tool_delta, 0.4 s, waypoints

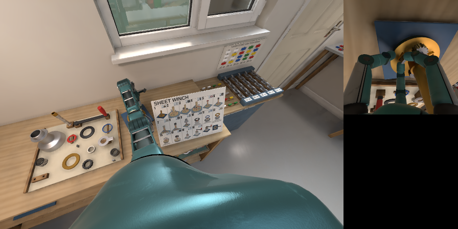R -255 657 497, 1 98 -17, 12 -17 -98, 18, tips 0 -21 152, 14 8 151, -13 7 151. Base. Camera 704, 0 83 56, 100 0 0

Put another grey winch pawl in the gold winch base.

R500500500500500500501t500500500i501500500m499500500 B500500500
